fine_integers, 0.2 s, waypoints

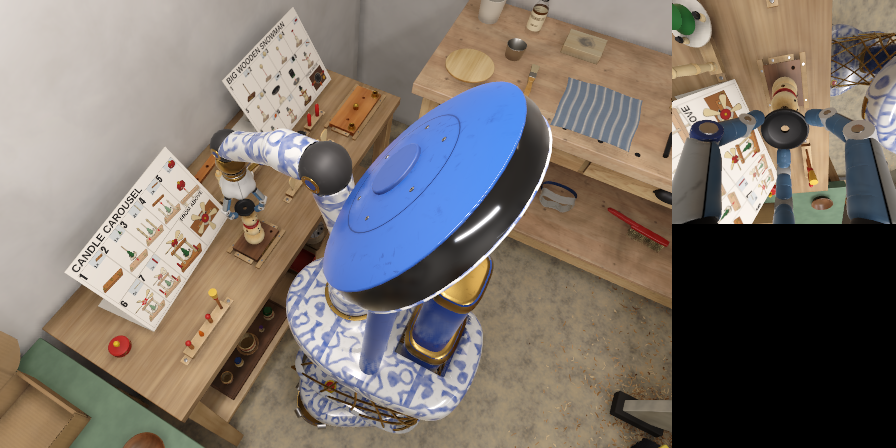R 424 -38 209, 1 0 -100, -77 63 0, 52, tips 0 -34 146, 31 17 146, -29 17 146. Base. Camera -130 453 1281, 25 -45 -86, -87 -48 0
42445,-3789,20912,-13390,28308,2,5250,0,-3355,14646,3080,1750,14637,-2941,1660,14631,0,0,0

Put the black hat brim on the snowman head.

42422,-4313,20883,-13411,28345,-86,3818,0,-2854,14513,2286,1319,14422,-2202,1230,14413,4,-6,-1
